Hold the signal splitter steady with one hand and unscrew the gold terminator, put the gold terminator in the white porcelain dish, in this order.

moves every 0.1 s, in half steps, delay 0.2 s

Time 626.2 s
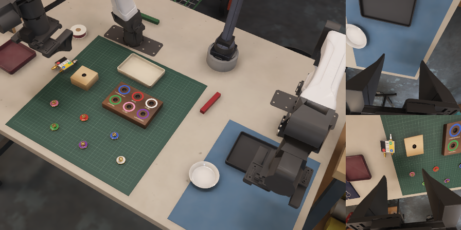C553 R431703461501600498588499452075 L571712364498600501589502454075

hold
R494504495499502502500 L499500502499502502500
R485510490497506503500 L496500505497506503497
R475528493492512507500 L491498508494514508500
R468548502486520511500 L485496516490526512500
R463572517481528518500 L475490521482536519500
R462582528474536523497 L464480522476546527495
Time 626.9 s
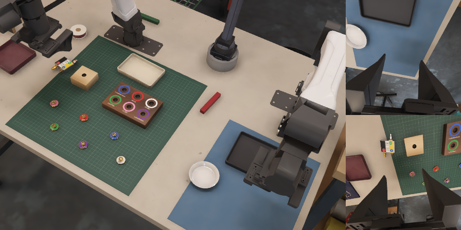C553 R430703461500600498587499451075 L571712364498600501589502454072

R459576529465540531500 L457474522472550531500
R454570525461540535500 L455476518471552533500
R457572519462536534500 L453484516474552533500
R462574513468530530500 L453488516475552531497
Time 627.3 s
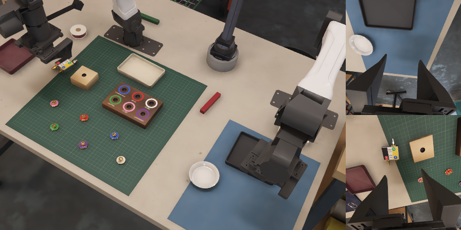C553 R428716467497600495580500440072 L569712369492600497580504440067

R475566506471520526500 L456490513477546528500
R491552505 L461490510480540525500
R497532500481508518500 L469490503484530520500
L477490500
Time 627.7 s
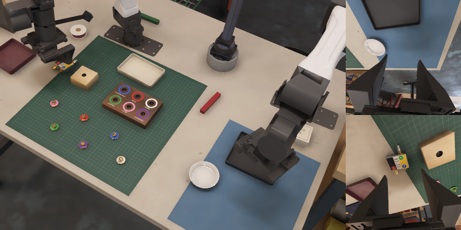C553 R426727474485598487570501429072 L565711373481598491566506425064

L483492499490514512500
R487496487
hold
R495500493492500504500
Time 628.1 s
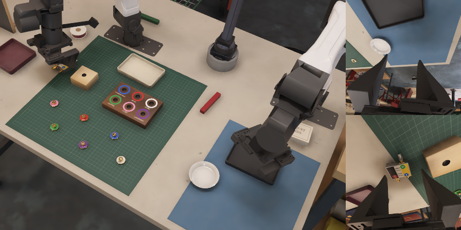C553 R427732476480597483569501427072 L562711373475596489558506418064

R496506499494498501500
R490510500489494501500
R483514502483488505497
R480522502479486506500
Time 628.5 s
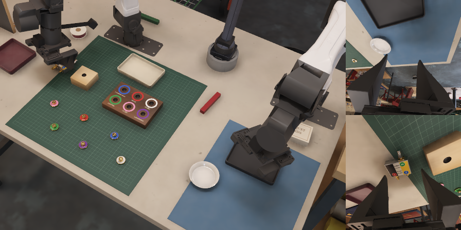C553 R426732475479596482569501427072 L562711373474596489557506418064

R484530500479486506500
R488530498
R493526497485490509500
R495518496 L490490502
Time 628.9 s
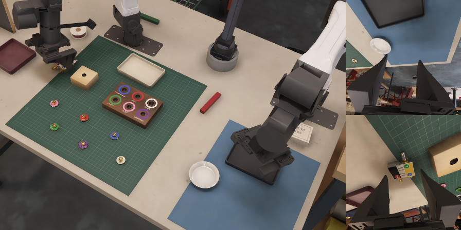C553 R424735477480595477570498429069 L562711373474596489557506418064

hold
hold
R492500494492496507494
R492500494493496505500
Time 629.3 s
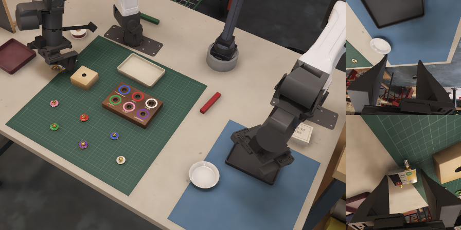C553 R425738478479594473572496431069 L562711373474596489557506418064

hold
hold
hold
R497502497495498503460
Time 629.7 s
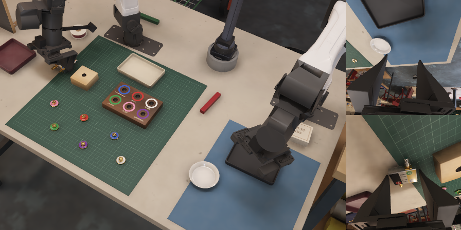C553 R424738477479594472573496431063 L562711373474596489557506418064

R497502497495498503460
R497502497495498503490
R497500497495498503490
R497502497495498503490
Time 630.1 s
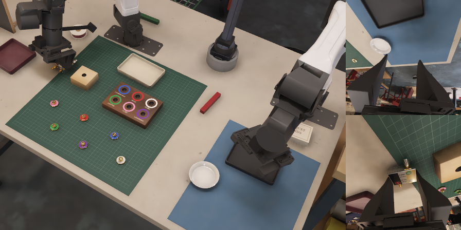C553 R424738477479593472573496432049 L562711373474596489557506418064

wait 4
R497492497497498503500 L486496502495508506500
R498478499 L482500501495510506497
R503454497499498502500 L473498504491522511500
R508428496498494499500 L464496512486532517497
R524412486496486499500 L458492520482542522500
R538410472490474502500 L452482528477550528497
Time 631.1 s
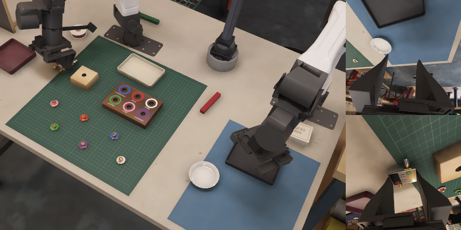C553 R424738477479594472573496431049 L561711373473596488555505417061

R567432459486462499500 L448474530474554533500
R591454448484450495500 L445470527472556534500
R600470442483442492500 L446474529474556536500
R603478439481440492500 L446476529474558536495
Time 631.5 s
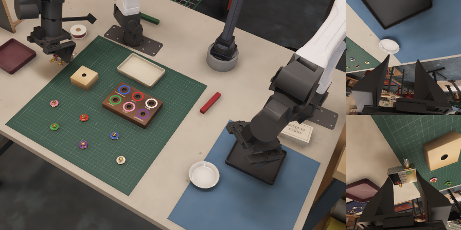C553 R427727475479592468577496437049 L557711377465593489540504408056

R606484442481438492500 L446478531474558536500
R609490444482438491500 L447478534472558534500
R612492444483438489500 L446476536472558534500
R610490443483440492500 L447474537472558534495
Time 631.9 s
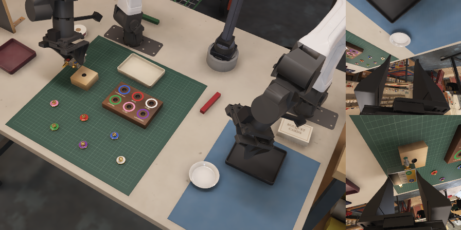C553 R439723465489590457591491459049 L552709381451587490518499402051

R610490443483440492500 L450476537472558534500
R611490445481440492500 L453476536472558534500
R608488446481440492500 L451476538472560534500
R604486445479442494500 L453476539472560534495
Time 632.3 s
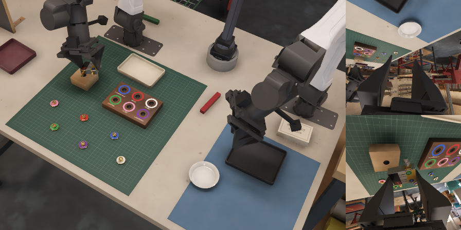C553 R453721456505587450598487488049 L547708387439579495495490401046

R600484442477442494500 L453476539471560536500
R597482437475442496500 L453476542473560537500
R594480432473442496500 L456476542473560537500
R592480428473440496500 L456474542473560537495
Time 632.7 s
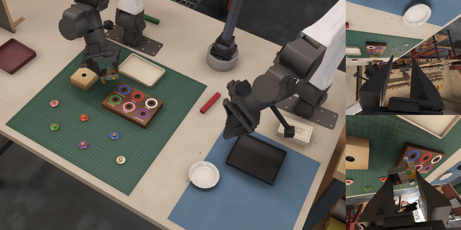C553 R468721449522583450597483516049 L542706391430572503474479406041

R593480423473440496500 L456474544473560537500
R592474418471440495500 L458476546473560537500
R592468412468440495500 L458478549473560537500
R593464410467440494500 L461482548473560537495
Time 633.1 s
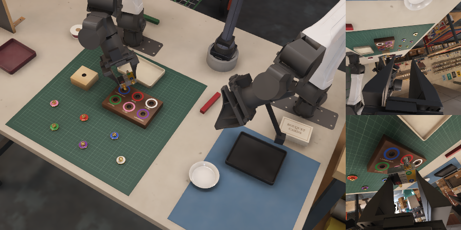C553 R482721443538580453589482542049 L538705396424564515456466417036

R593466413467438494500 L463484550473558537500
R596466416468438492500 L464484548473558537500
R597468421469438493500 L464482548473558537500
R593470429471440492500 L464480548474558536495
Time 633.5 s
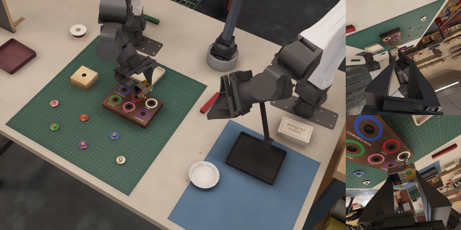C553 R495719434551575458574485565049 L534704402422556527443453433031

R580472439473450491500 L464484545474558536500
R563474453478460492500 L462492544475558531500
R543478466482472493500 L457504540475554528500
L453512539474548526500
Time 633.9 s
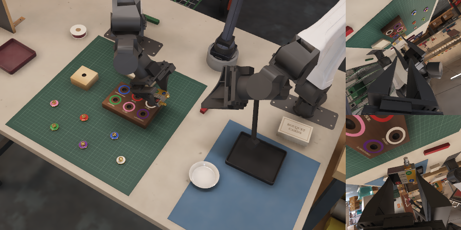C553 R507717426563570467555491583049 L530701407422549540437438454026

L457518534477538522500
L464520525481528521500
L472514513
L479512506489512514500
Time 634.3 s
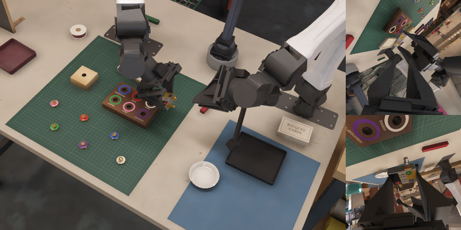C553 R511716423566568469547494588049 L525705412428547551435429474026

hold
hold
L492512507499504504500
L492516507503504503500
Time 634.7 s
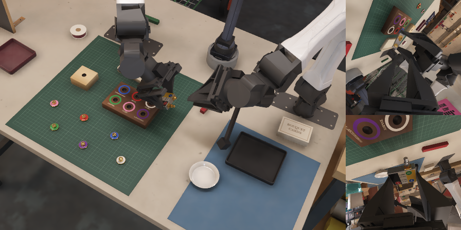C553 R511716423567568469546495588049 L522705413428546552438424482026

L483526512505506504500
L472538516509512505500
L461550523512516507500
L456556526514518508500
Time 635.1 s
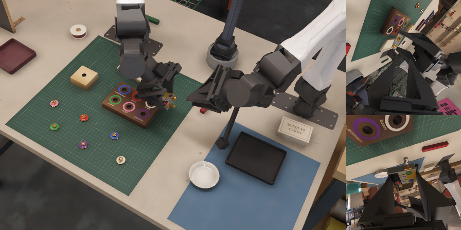C553 R511716423567568469546495588049 L521705413428546552439423483026

L453554526514518511500
L455548528510518513500
L459538526506516515500
L469532526502514514500
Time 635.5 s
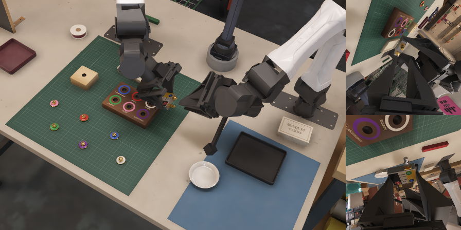C553 R511716423567568469546495589049 L517712415431543558438423483026

L480526525500512513500
L488524524498510512500
L495520519
hold
